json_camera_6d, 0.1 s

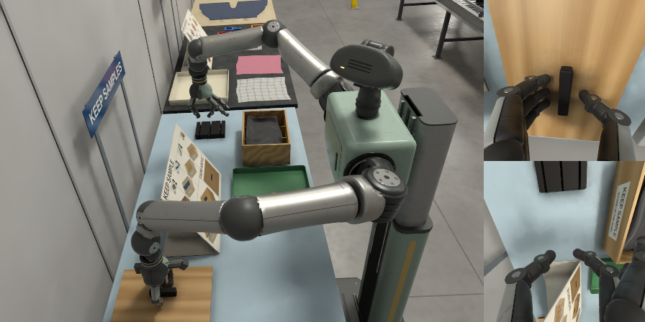R -161 -196 1680, 5 80 60, 100 -5 -2, 27, tips 0 -23 145, 23 103 129, 0 22 147, -23 99 132. L -240 389 1195, 5 77 63, 1 63 -77, 46, tips 0 33 145, 23 -30 147, 0 -31 146, -23 -30 147. Base. Camera 1052, -5 -80 -60
{"right": {"position": [-0.161, -0.196, 1.680], "rotation": [-0.016, -0.604, 0.797, 0.999, -0.046, -0.015], "gripper": 0.027, "thumb": [0.000, -0.023, 0.145], "index": [0.023, 0.103, 0.129], "middle": [0.000, 0.022, 0.147], "ring": [-0.023, 0.099, 0.132]}, "left": {"position": [-0.240, 0.389, 1.195], "rotation": [0.999, -0.043, -0.021, 0.011, 0.634, -0.773], "gripper": 0.046, "thumb": [0.000, 0.033, 0.145], "index": [0.023, -0.030, 0.147], "middle": [0.000, -0.031, 0.146], "ring": [-0.023, -0.030, 0.147]}, "base": [0.000, 0.000, 0.000]}

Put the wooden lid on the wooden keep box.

{"right": {"position": [-0.161, -0.196, 1.680], "rotation": [-0.016, -0.603, 0.797, 0.999, -0.046, -0.015], "gripper": 0.027, "thumb": [0.000, -0.023, 0.145], "index": [0.023, 0.102, 0.129], "middle": [0.000, 0.021, 0.147], "ring": [-0.023, 0.103, 0.129]}, "left": {"position": [-0.239, 0.389, 1.195], "rotation": [0.999, -0.043, -0.021, 0.011, 0.634, -0.773], "gripper": 0.044, "thumb": [0.000, 0.032, 0.145], "index": [0.023, -0.028, 0.147], "middle": [0.000, -0.030, 0.147], "ring": [-0.023, -0.028, 0.147]}, "base": [0.000, 0.000, 0.000]}
